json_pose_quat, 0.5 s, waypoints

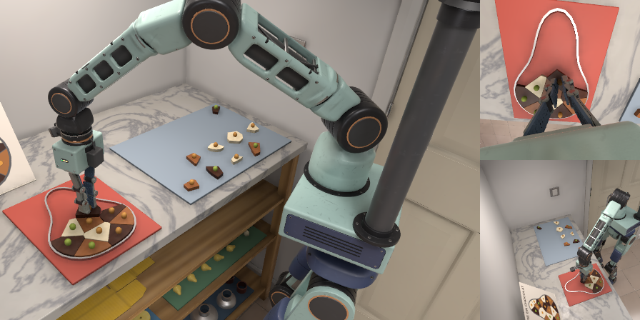R 557 231 49, 0 1 -100, 8 -100 -1, 12. Base. Camera -31 780 719, 29 -77 -56, -90 -42 10
{"arm": {"position": [0.557, 0.231, 0.049], "rotation": [0.003, -0.999, -0.041, 0.000], "gripper": 0.012}, "base": [0.000, 0.000, 0.000]}

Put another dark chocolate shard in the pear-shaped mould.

{"arm": {"position": [0.556, 0.232, 0.042], "gripper": 0.000}}
